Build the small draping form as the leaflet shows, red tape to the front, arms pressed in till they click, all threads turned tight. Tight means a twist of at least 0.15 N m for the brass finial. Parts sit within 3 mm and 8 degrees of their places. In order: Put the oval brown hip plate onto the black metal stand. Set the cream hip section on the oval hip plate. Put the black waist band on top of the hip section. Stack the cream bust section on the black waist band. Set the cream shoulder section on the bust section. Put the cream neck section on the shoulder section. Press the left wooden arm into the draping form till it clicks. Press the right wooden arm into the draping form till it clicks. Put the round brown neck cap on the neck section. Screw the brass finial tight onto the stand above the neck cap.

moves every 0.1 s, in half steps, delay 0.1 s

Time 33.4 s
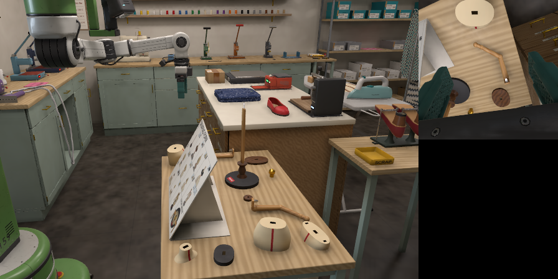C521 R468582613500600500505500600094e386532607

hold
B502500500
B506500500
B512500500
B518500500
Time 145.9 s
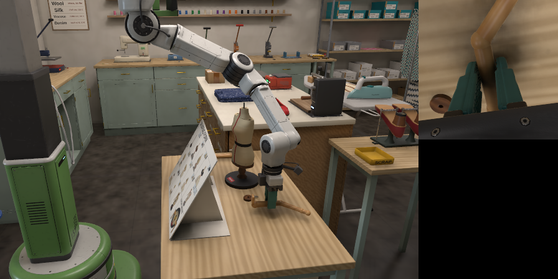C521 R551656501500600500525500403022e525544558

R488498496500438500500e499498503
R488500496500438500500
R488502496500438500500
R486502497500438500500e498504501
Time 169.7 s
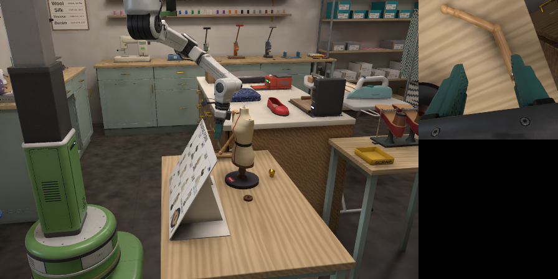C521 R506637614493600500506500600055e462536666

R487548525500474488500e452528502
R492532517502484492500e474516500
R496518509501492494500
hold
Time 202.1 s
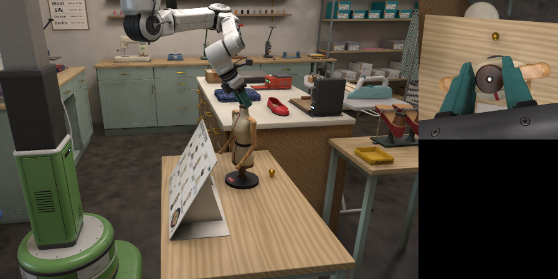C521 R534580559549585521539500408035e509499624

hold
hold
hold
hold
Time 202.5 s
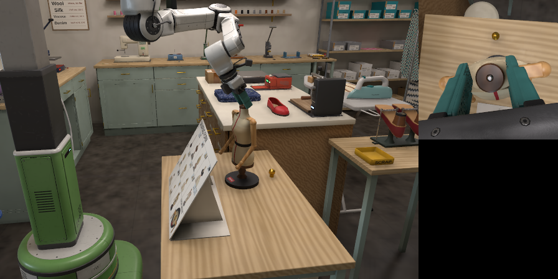C521 R534580559549585521539500408052e509499624

hold
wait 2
Re495514508
Re489542516
Re480566522
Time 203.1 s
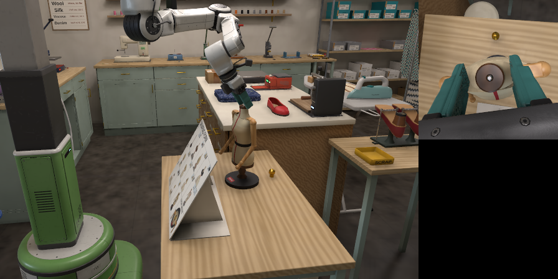C521 R534580559549585521539500408052e508503625

R500500500e478572521
Re477570517
Re477568512
Re481556507
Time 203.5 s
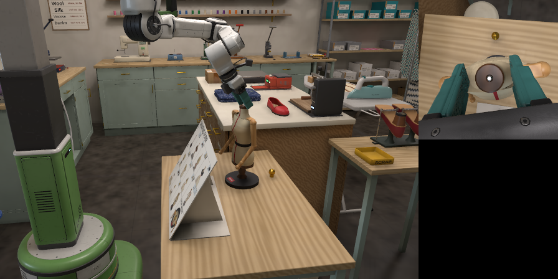C521 R534580559549585521539500408052e503518629

hold
hold
R490476495e516460492
R479452492500498500503e529418486
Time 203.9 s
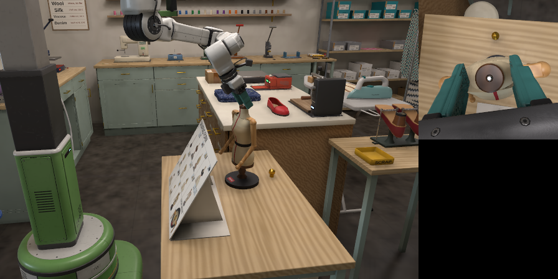C521 R534580559549585521539500408052e503519629

R479428492499494503500e531390481
R490422499499488506509
R531448516495476510500e497434502
R570492537492462514507
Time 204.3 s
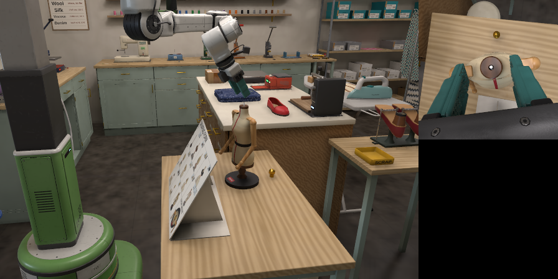C521 R531565558545586523544500410061e506500627

R580534542489454516500
R569564535486454516500
R554586525487456513500
R540598520486458511500
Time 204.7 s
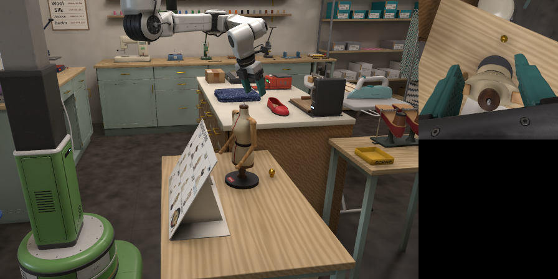C521 R547574566527593527571500430064e506510628

R530606514485458510500
R525608513486460508500e495576489
R524606511485462507500e491572489
R525604510484460505500e489574486
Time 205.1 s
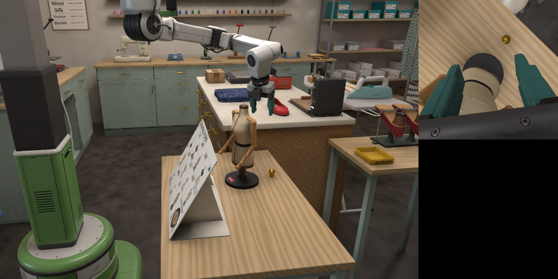C521 R554599570510597522591500458064e505526625

R525606510484460505500e485576483
R526606507483462503500e485574479
R526604507482462502500e483570477
R527602509484462501500
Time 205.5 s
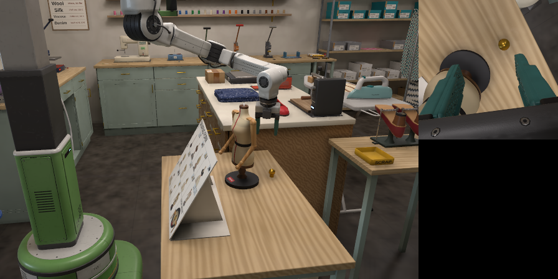C521 R560622572501599511599500486064e502542621

R526594507486464500500
R522582505486468500500
R518562503489476497500
R514540503493486497500
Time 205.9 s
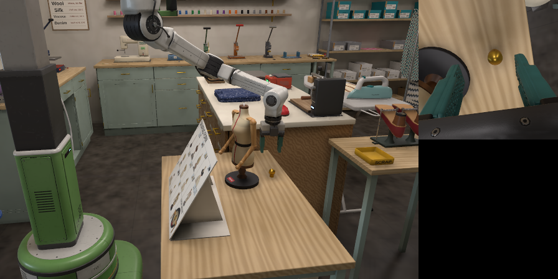C521 R564639573499600502600501508064e499553615

R508518502496494498500
R503504501
hold
hold
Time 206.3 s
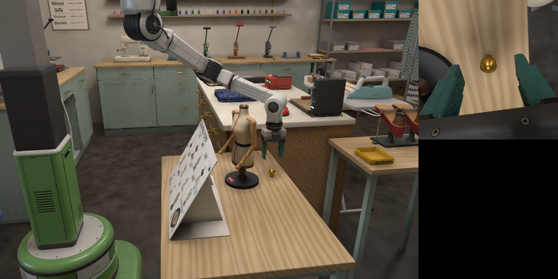C521 R565643573500600500599500512064e499555614

hold
R498522489500500500491
R498544478500500500481
R498560471
R500560477e512522462
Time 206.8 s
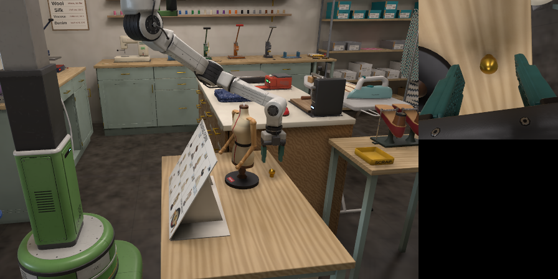C521 R565651570500600500599500512052e500559608

R498552485e509516469
R500536496
R499518498
hold
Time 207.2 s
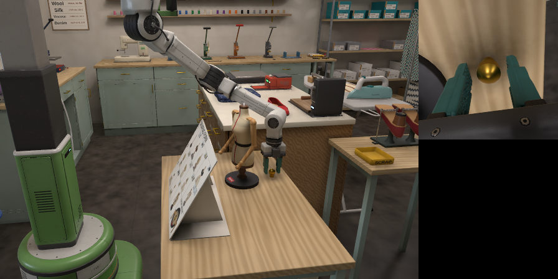C521 R565659568500600500599500512045e501562603

hold
R501498502500498500460
R501498502500498500460
R500498500500500500460
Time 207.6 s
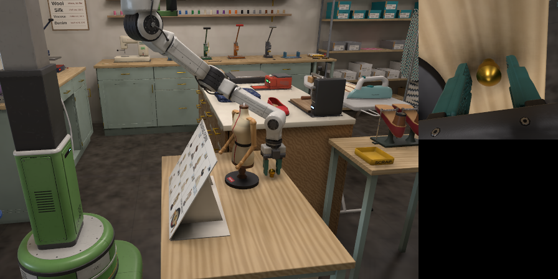C521 R565659568500600500599500513039e501562603

R500500500500500500460
R500500500500500500466
hold
hold
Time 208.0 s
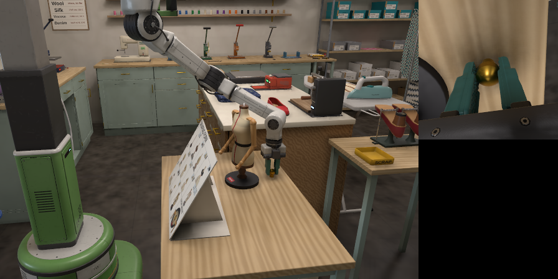C521 R565659568500600500599500513027e501562603

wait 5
R499500498
hold
hold
R499474498
R497444499500496500500
R496414500500480500500
R488398496500464500500
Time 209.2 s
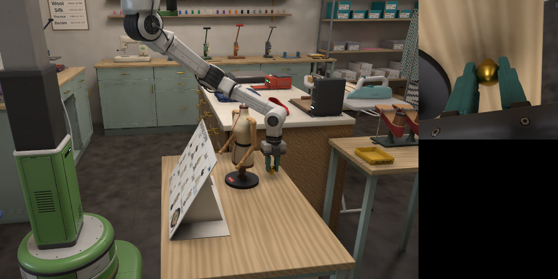C521 R564649567500600500598500519027e500558609

R483390496500450500500e492464547
R481390496498442501500e493466542
R480390494499438503500e492470536
R479388492499436503500e494474528
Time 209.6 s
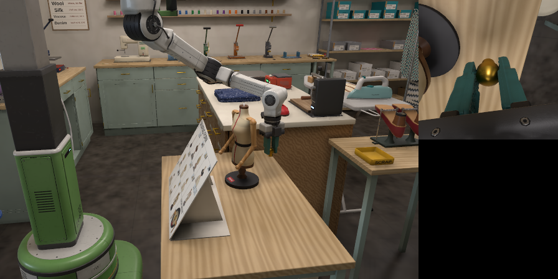C521 R561628567501600500586499551027e497552618

R480388494500436500500e496474524
R480390494500436500500e498476520
R478390495498438501500e502476515
R478390495499438503500e506474513
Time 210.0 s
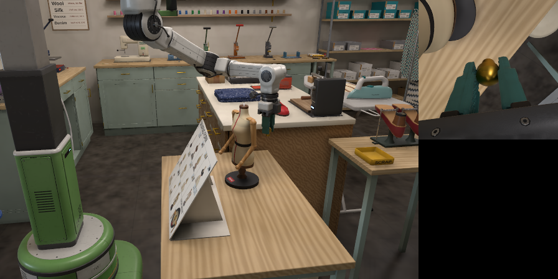C521 R557605565501600500554499584027e497546623

R477392493501436502500e512458516
R473396491500436500500e517432523
R465406489500436500500e515412531
R455420488498436501500e509408530
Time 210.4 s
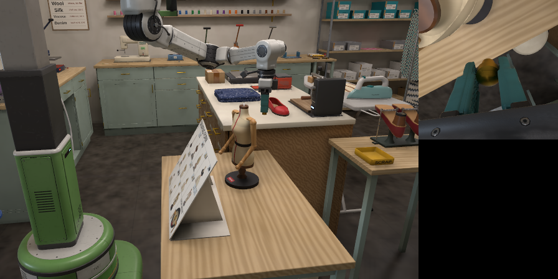C521 R550580564501600501504499600027e499533628

R446442484498442501500e500428526
R443462484498450501500e495464515
R448482485498460501500e492490510
R460492489498472501500e492490510
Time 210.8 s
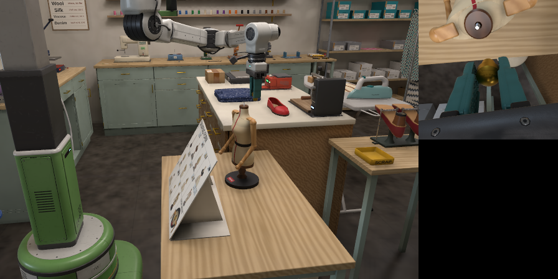C521 R540571561501600500470500595027e499523632

R477498493e498488504
R492500498501496502500
hold
R502498499
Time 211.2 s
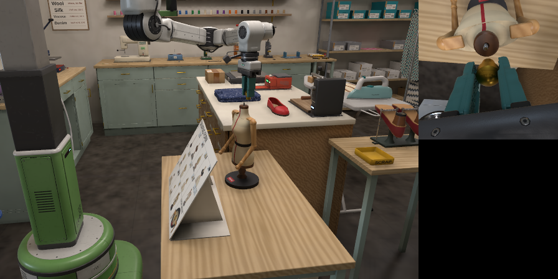C521 R536571560500600500461500592027e498522633

R499498498500498500500
R491502496500490500500
R483506492499480498500
R480506491499476498500
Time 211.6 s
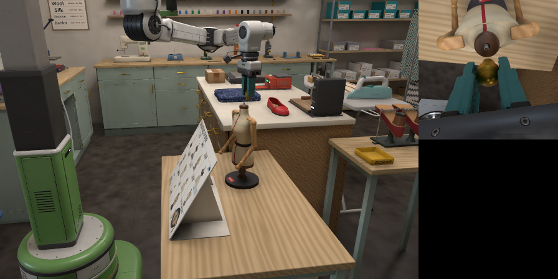C521 R534571559500600500454500589027e498523632

R481508493500478500500
R488510496500486500500
R495514496
R499514498
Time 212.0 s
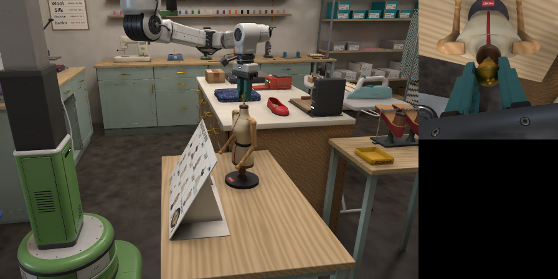C521 R531573558501600500445500583027e497526632

R500514500
R500508500
R500502500
hold
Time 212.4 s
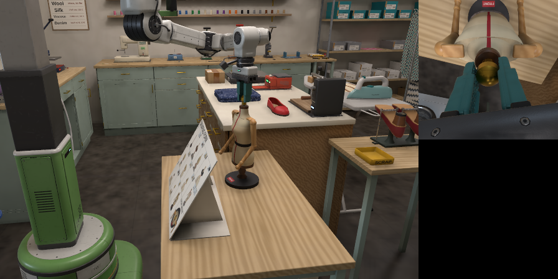C521 R531576558500600500445500583027e497527632

hold
R500502500500546500500
R500502500500590500500e504478502
R499502498500610500500
R499502498500612500500
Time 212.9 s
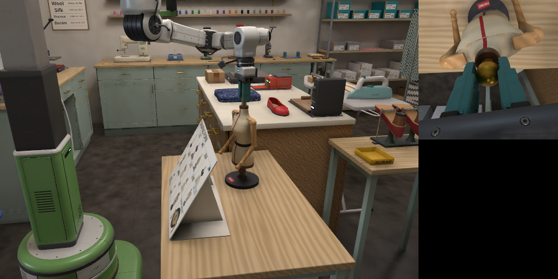C521 R531576558500600500493500600027e497523633

R499502498500614500500e502478503
R499502498500614500500
R499502498500614500500
R499502498502614499500e504482500
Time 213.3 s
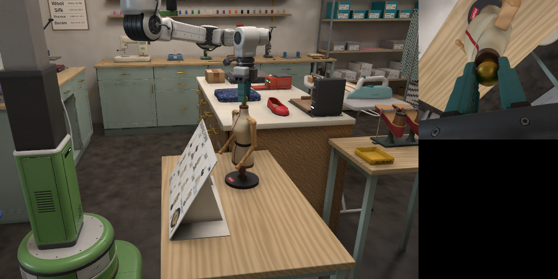C521 R532576558500600500576500565027e498519634

R499502498502614499500
R499502498500612500500e504478500
R498502497500612500500
R498502497500614500500
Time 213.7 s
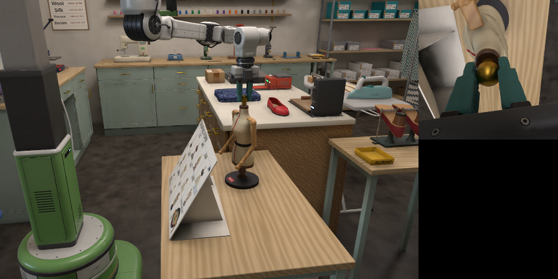C521 R532576558500600500599500489027e498515634

R498502497500614500500e505482497
R498502497500614500500
R498502497500614500500
R498502497500612500500
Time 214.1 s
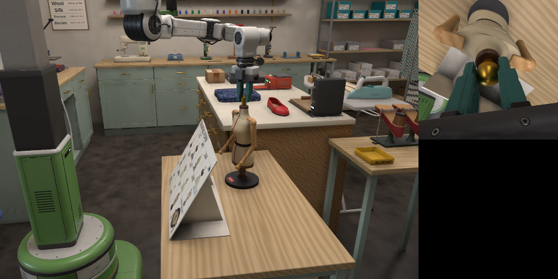C521 R532576558500600500559500419027e499512634

R496502498500612500500e498508501
R496502498500614500500e499516498
R496502498500614500500
R496502498500614500500
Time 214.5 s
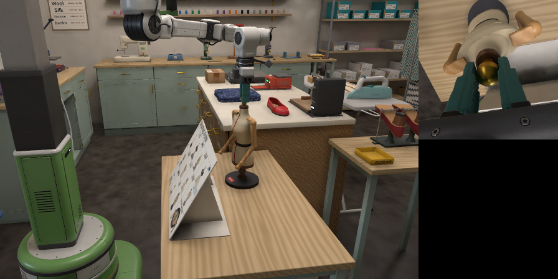C521 R532576558500600500481500402027e499514634

R496502498500614500500
R496502498500606500500
R497502499500566500500
R497502499500526500500
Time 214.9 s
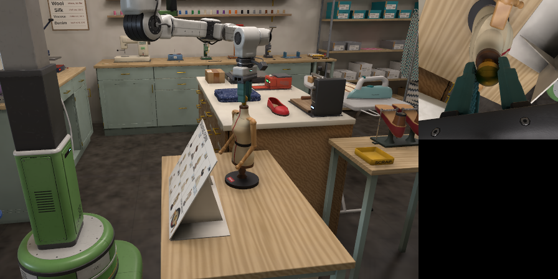C521 R532576558500600500430500429027e499512634

hold
hold
R497502499500500500510
R497502499500500500508
hold
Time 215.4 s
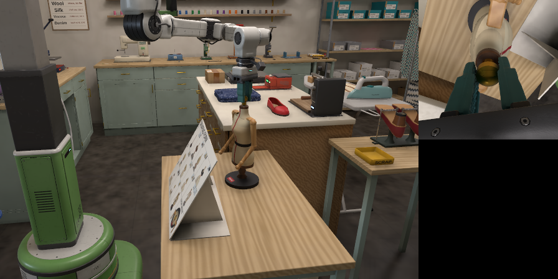C521 R532576558500600500428500431035e499512634

hold
R499498498500492500500e502494499
R500498500500450500500e502494499
R500500500500406500500
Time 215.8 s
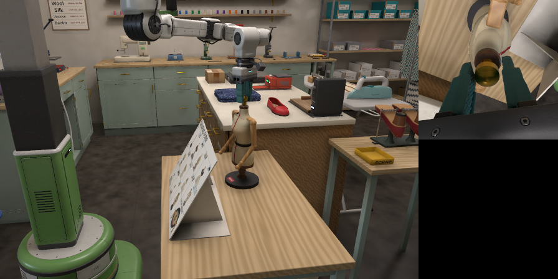C521 R531576558500600500439500421035e499512634

R500500500500384500500
R500498500500380500500
R500500500500380500500e497514502
R500500500500380500500
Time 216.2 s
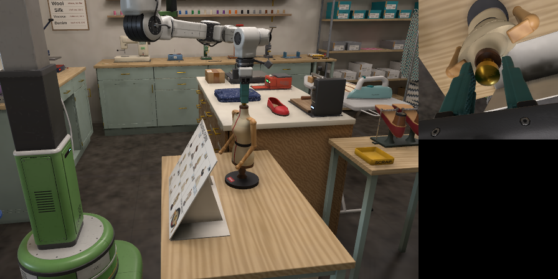C521 R532576558500600500531500405035e499515634

R500500500500378500500
R499500498500378500500e499518498
R497498499500380500500
R500498500500380500500
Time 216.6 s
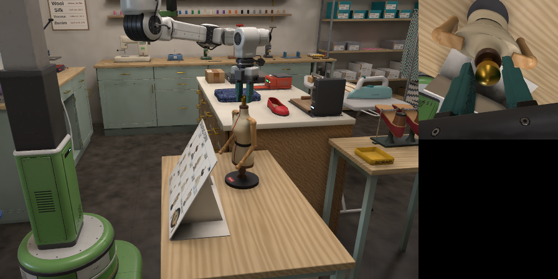C521 R531576558500600500589500455035e498519633

R500500500500378500500e498518497
R500500500500378500500
R500500500500380500500
R500500500500380500500e498524497
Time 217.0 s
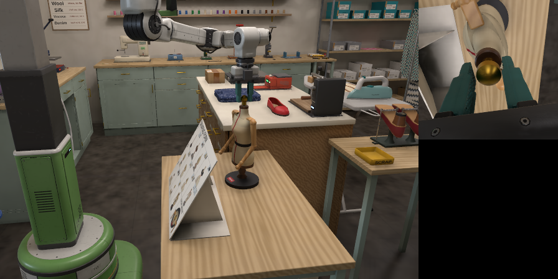C521 R532576558500600500586500551035e497524633

R500498500500380500500
R499498498500380500500
R499500498500378500500e497526495
R500500500500378500500
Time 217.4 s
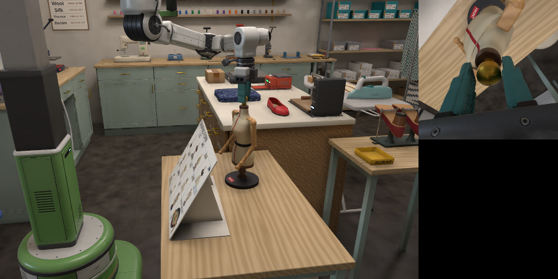C521 R531576558500600500525500597035e497530631

R500498500500380500500
R500500500500380500500e495530492
R500500500500380500500
R500500500499378498500e494530490
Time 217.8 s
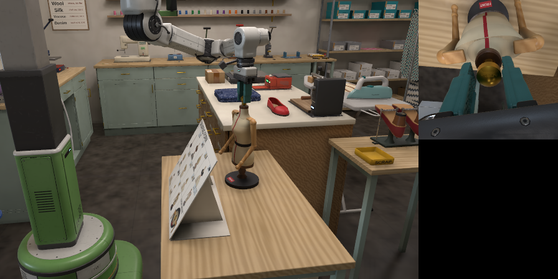C521 R532576558500600500441500581035e496536630

R499500498499378498500
R500498500500380500500
R500500500498380501500e495536484
R500500500500388500465
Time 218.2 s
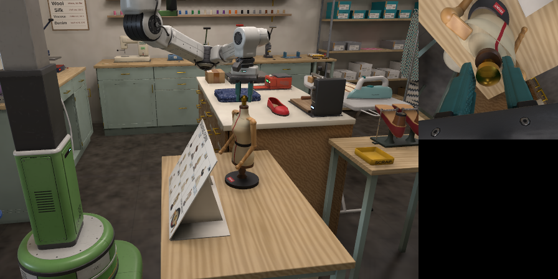C521 R532576558500600500400500504035e494544626

R498498501500428500500
hold
R500500500500496500500
hold
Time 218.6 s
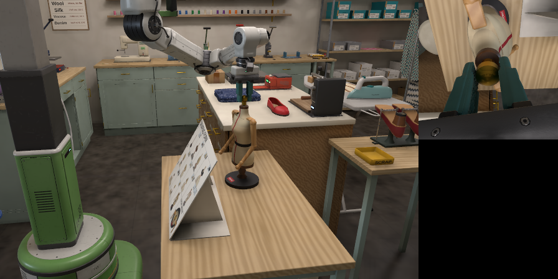C521 R532576558500600500404500473027e494547625

hold
R497500499500508500500e501486506
R499500498500550500500e511424533
R499500498500596500500e522360550
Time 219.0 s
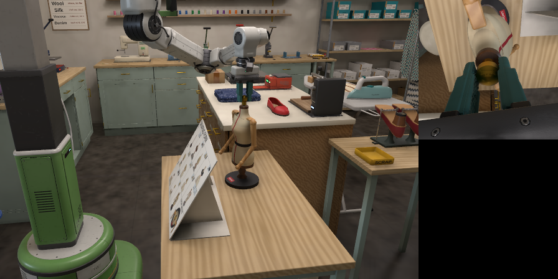C521 R532576558500600500400500497027e495541628

R497500499500616500500e519370538
R498500501500620500500
R499500498502620499500e507466503
R499502498502620499500
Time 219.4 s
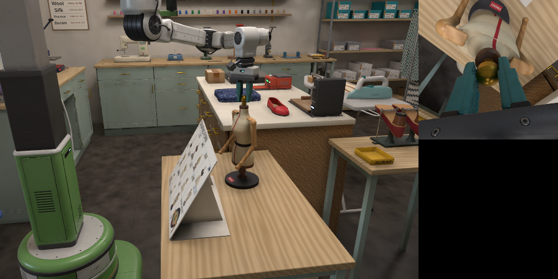C521 R532576558500600500426500567027e498522633

R499502498500622500500
R499502498500622500500e504478500
R499502498500622500500
R499502498500620500500
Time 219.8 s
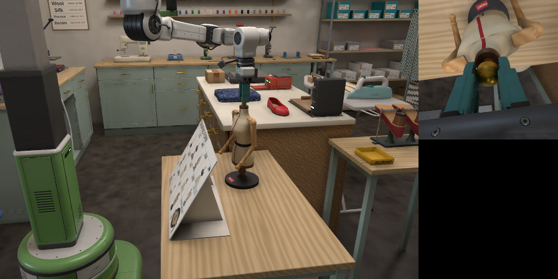C521 R532576558500600500506500600027e498517634

R499502498502620499500e504482500
R499502498502622499500
R499502498502622499500
R499502498500622500500
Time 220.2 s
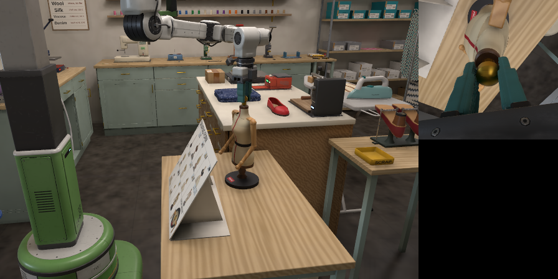C521 R532576558500600500587500548027e499514634

R499502498500622500500
R498502497502620499500
R498502497502620499500
R498502497500622500500
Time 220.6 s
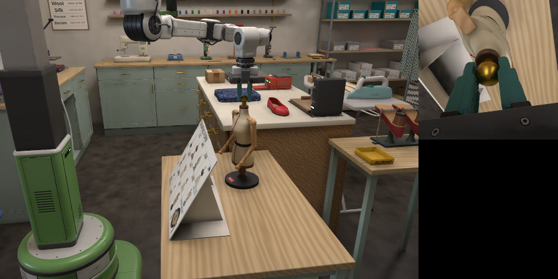C521 R532576558500600500593500463027e499513634

R498502497500622500500e501488502
R498502497500622500500e500504500
R498502497500622500500e499520498
R496502498500622500500
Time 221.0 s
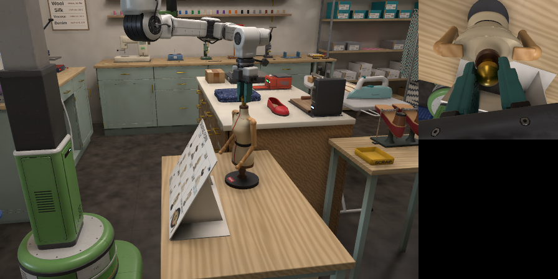C521 R532576558500600500539500408027e499513634

R496502498500620500500
R496502498500620500500
R496502498501622502500
R497502499501614502500
